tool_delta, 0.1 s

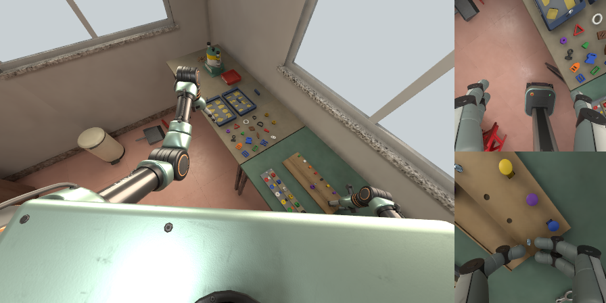R 567 832 119, 0 100 0, 99 0 -10, 12, tips 0 -15 130, 12 14 131, -12 14 130. L -138 591 489, 0 100 0, 100 0 -5, 126, tips 0 75 145, 12 -74 147, -12 -74 147. Base. Camera 853, 0 88 47, 100 0 0

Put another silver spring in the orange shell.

R501499508t500500500i500500500m500500500 L500500500500500500500 B500500500
